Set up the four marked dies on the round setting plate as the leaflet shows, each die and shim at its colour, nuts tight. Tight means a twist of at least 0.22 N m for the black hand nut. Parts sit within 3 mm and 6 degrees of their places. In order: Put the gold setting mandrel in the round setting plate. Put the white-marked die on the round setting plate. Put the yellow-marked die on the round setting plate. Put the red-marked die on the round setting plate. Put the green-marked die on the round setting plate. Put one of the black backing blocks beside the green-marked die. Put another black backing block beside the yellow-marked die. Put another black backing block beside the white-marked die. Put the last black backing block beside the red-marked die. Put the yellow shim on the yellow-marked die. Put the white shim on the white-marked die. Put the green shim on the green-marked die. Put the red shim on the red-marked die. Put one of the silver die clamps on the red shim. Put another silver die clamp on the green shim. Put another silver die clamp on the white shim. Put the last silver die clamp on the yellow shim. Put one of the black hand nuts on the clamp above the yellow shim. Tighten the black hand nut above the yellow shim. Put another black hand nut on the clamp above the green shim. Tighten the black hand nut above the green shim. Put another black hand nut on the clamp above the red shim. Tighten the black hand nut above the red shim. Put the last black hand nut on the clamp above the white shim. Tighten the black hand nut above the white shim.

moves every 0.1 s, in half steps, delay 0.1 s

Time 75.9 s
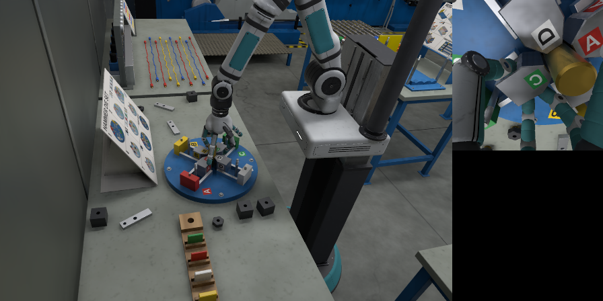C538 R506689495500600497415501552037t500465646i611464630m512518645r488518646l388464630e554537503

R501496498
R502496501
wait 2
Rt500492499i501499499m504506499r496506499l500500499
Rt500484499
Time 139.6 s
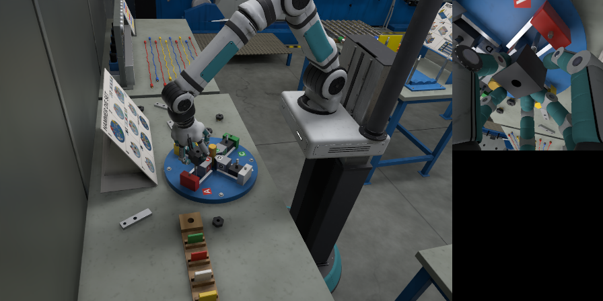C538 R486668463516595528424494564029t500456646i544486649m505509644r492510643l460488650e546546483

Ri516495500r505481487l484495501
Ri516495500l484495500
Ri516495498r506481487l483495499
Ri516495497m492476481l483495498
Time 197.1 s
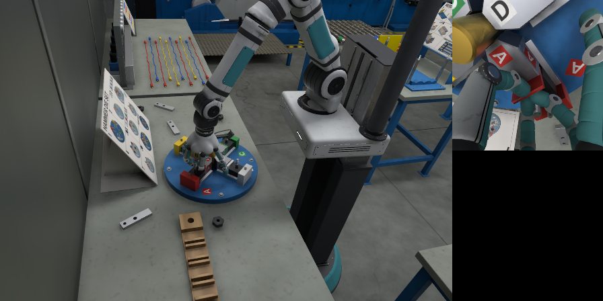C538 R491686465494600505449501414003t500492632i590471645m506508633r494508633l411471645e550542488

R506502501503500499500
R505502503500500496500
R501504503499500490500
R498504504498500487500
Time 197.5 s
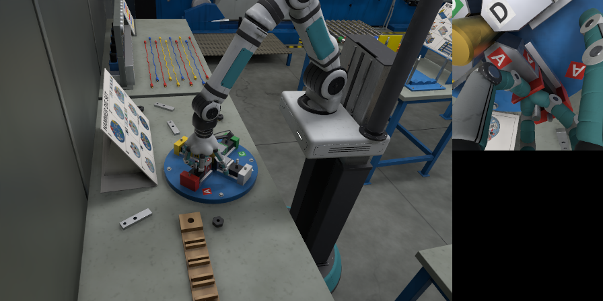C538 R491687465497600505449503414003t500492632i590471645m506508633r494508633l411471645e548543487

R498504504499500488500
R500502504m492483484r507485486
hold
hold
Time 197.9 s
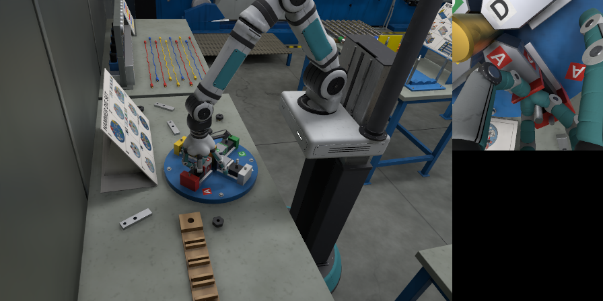C538 R491688465503600505449505414003t500492632i590471645m506508633r494508633l411471645e546544487

Rt500511491m495488490r505490492
Rt500503498m499497498r501497498
Rt500499500m500501500r500501500
hold
Rt500499499m500501499r500501499
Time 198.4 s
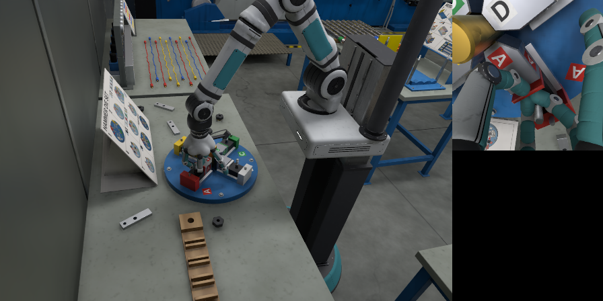C538 R491688465503600505449506414006t500490633i590471645m507510634r493510634l411471645e546544487

Rt500499499m500501499r500501499
Rt500496500i510497495m502503499r498503499l490497495
Rt500492501i513496492m504505500r496505500l484495491
Ri513496492r497504500
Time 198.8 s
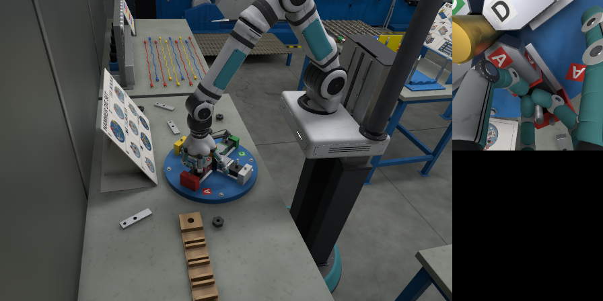C538 R491688465503600505449506414013t500486633i597468641m508512633r491512632l403469641e546544487

Rt500496500i512496491m502503500l488496491
Ri511496491l491497492
Rl493497494
hold
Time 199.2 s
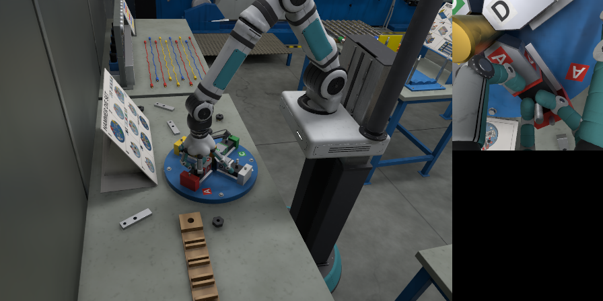C538 R491688465503600505449506414020t500482633i610464631m510515633r489514633l390464631e546544487

Ri502499498l498499498
Rl499500499
Ri501500499
hold
R501490503t500498500m501502500r499502500
R501470503498498499500t500494500m503504500r497505500
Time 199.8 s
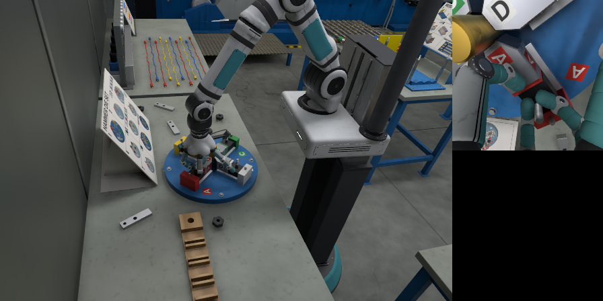C538 R491687465503600505449506414021t500482633i612463629m511515633r489515633l388464629e546544487

R501452498498490499500t500491500m505507500r495507500
R497442489498472499500t500492500m505506500r495506500
R489446478498452499500
R479472468496438500500
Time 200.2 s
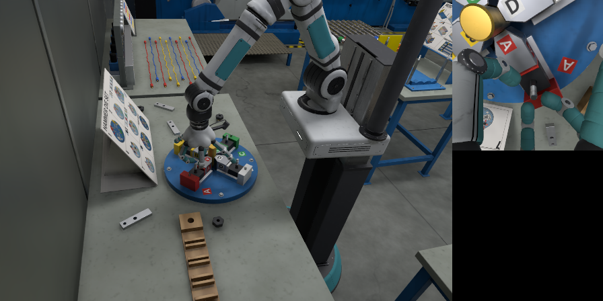C538 R490676462502600504468505405038t500472633i612463629m516522633r484522633l388464629e552540489

R465498456496432500500
R443508437496432500500
R426506423496438500500
R414506419497446501500
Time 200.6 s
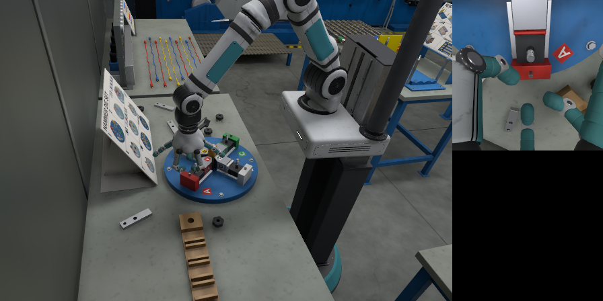C538 R478677449501600502517502402040t500472633i612463629m516522633r484522633l388464629e545547483

R412504418497452501500
R412504418497458501500
R411506420496462503500
R415516422496466503500
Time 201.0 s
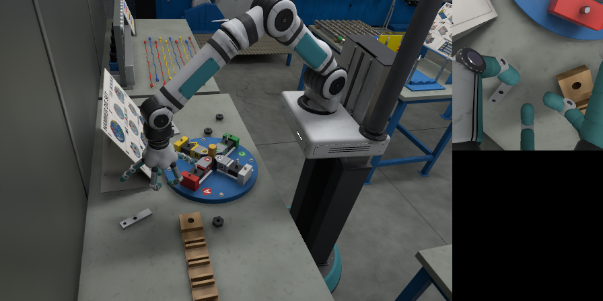C538 R459679430501600501549501413040t500472633i612463629m516522633r484522633l388464629e533562473

R422532430496468503500
R442558448496476503500
R462574466499484502500
R484566484
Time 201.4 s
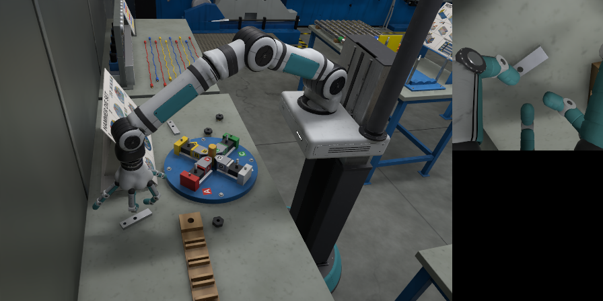C538 R445690417501600501565500424040t500472633i612463629m516522633r484522633l388464629e524584465

R495546497
R501520503496500503500
hold
hold
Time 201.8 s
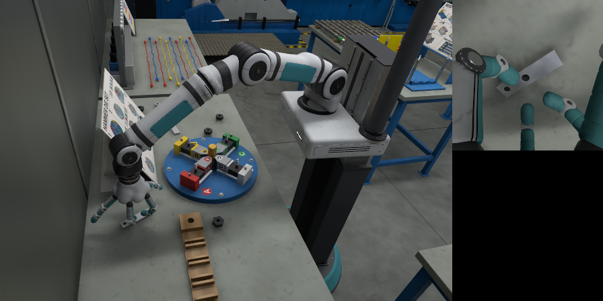C538 R444697416500600500565500424040t500472633i612463629m516522633r484522633l388464629e523588465

hold
R501512503500502500500
R501526503
R502532501
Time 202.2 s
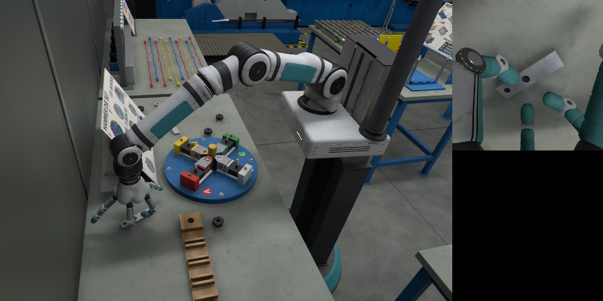C538 R444700417500600500565500424040t500472633i612463629m516522633r484522633l388464629e522590464

R502528501
R504524502
R503516504
R501508503
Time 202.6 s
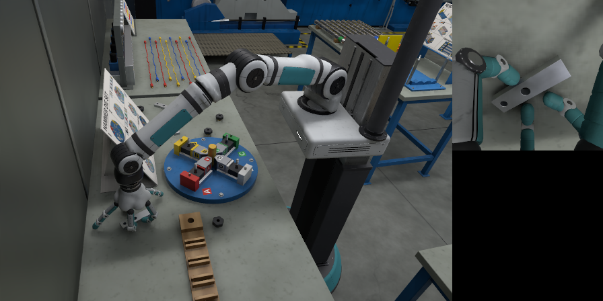C538 R444705416500600500565500424040t500472633i612463629m516522633r484522633l388464629e521594464

hold
R502498501
hold
Rt500502500m499498500r501499500
Rt500506500m497496500r503496500
Rm497496500
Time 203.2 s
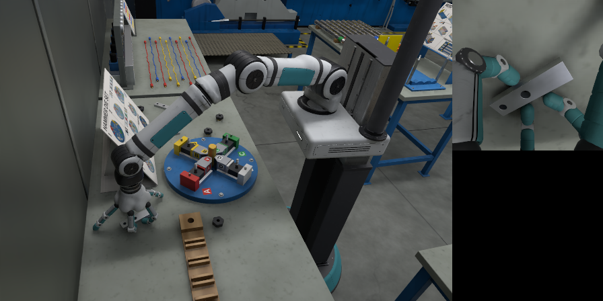C538 R444706416500600500565500424038t500473633i612463629m516522633r484522633l388464629e521595464

Rt500505500m497496500r503496500
Rt500504500m497496500r503496500
Rt500499500m497496500r503496500
Rt500502498i500500501m498497498r502498498l500500501
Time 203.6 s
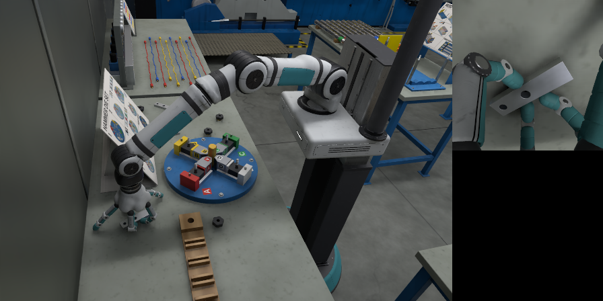C538 R444706416500600500565500424027t500478633i612463629m512517634r487517634l388464629e521594464

Rt500509493i497501503m495492493r505493493l503501503
Rt500516488i494502505m492488489r507489490l506502505
Rt500517487i494502505m492487488r507488489l506502505
R503494504t500517488i494502505m493486489r507486490l506502505
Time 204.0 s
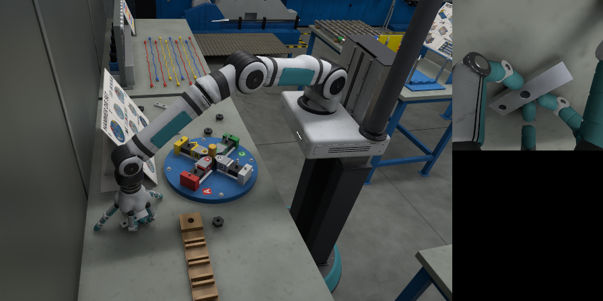C538 R444706416500600500565500424024t500479632i608465633m510517632r490517632l392465633e521595464

R503476504i494502505r506486490l506502505
R506452506i494502504m495485489l506502504
R520430518502498501500t500517487i494502504r504485490l506502504
R534418534502494501500i494502504l506502504
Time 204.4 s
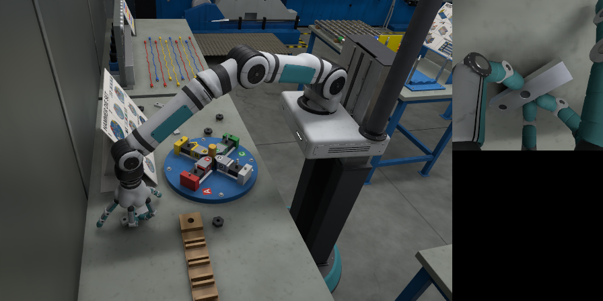C538 R446698418500600500565500424024t500479632i601467639m509517632r491517632l399467639e523586465

R552426551500488500500i493502504m496484489l507502504
R567444566498486499500i493502504r503485490l507502504
R576458571501484498500i493502504m497484489l507502504
R575462572501484498500
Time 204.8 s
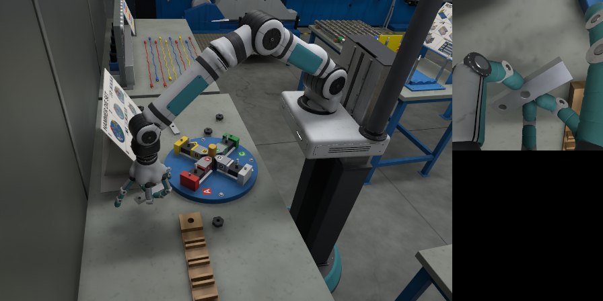C538 R459685431499600500572500431024t500479632i593470643m509517632r491517632l407470643e532564473

R575464572501484498500
R576464573501484498500i498501501r502484490l502501501
R576464573500484500500
R575464572500484500500m498483489
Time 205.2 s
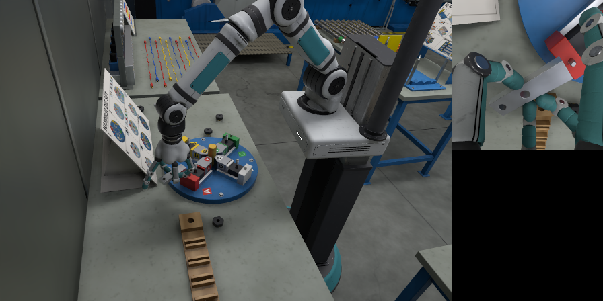C538 R475678446499600500580500440024t500479632i590471645m509517632r491517632l410471645e543548482

R573468571501486498500
R566476563501486498500t500518486m499483489r501484490
R544498544501490498500
R523518524
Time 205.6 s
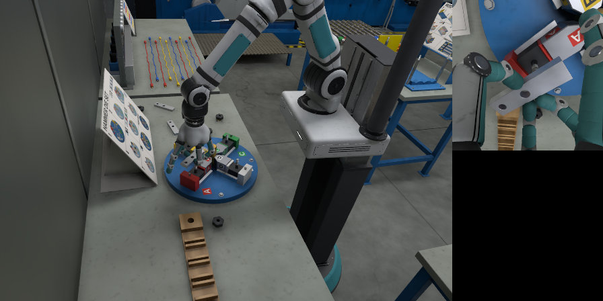C538 R488674459499600499586500448023t500479632i590471645m509517632r491517632l410471645e553539490

R509518509501498498500m500483490r500484491
hold
hold
Rm501483490r499484491
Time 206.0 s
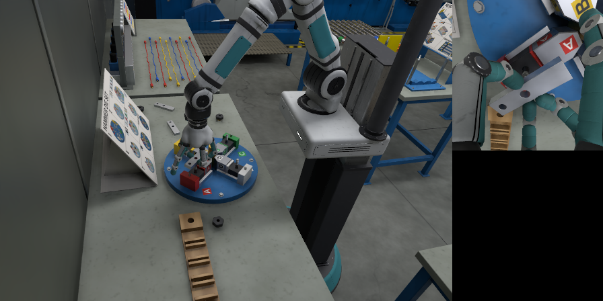C538 R489677460500600500586500449023t500479632i590471645m509516632r491517632l410471645e552540489

Ri508497495l492497495
Ri511496493l489496493
Ri512496492l488496492
Ri512496492l488496492
